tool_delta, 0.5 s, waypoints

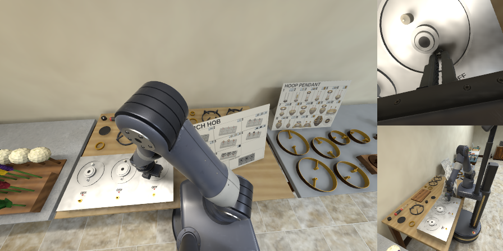R -183 699 189, 1 100 0, 96 -1 -27, 8. Base. Camera 778, 0 81 59, 100 0 0

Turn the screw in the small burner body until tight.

R501502500501500487504 B500500500
